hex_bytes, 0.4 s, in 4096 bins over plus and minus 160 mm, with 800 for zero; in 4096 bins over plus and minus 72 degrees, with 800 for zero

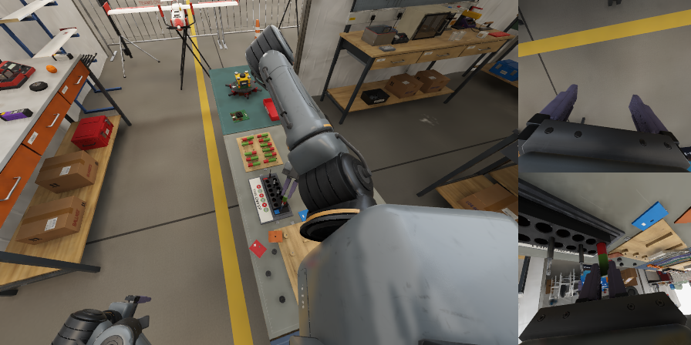R 112 620 326, -33 71 -62, 88 -1 -48, 17. L -375 696 -71, 0 100 0, -8 0 -100, 94. Base. Head -85 55. Camera 716, 0 82 57, 100 0 0

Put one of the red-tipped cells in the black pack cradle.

8A28008A9800800800FF0800800800800800800000800800800800800
